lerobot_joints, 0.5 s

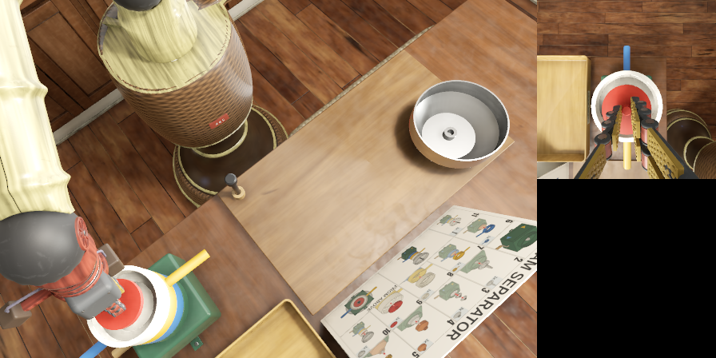R joints 25 20 8 92 -17 54 -114, 569 -349 317, 3 -25 -97, -99 -14 1, 14. Torso joints 190. Camera 764 -96 939, -34 10 -94, 54 83 -11
{"j1.pos": 25.3, "j2.pos": 19.8, "j3.pos": 7.6, "j4.pos": 91.9, "j5.pos": -16.9, "j6.pos": 53.9, "j7.pos": -114.2, "grip.pos": 11, "t1.pos": 190.5}

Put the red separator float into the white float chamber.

{"j1.pos": 25.6, "j2.pos": 20.9, "j3.pos": 9.2, "j4.pos": 92.7, "j5.pos": -17.7, "j6.pos": 50.6, "j7.pos": -113.2, "grip.pos": 6, "t1.pos": 190.5}
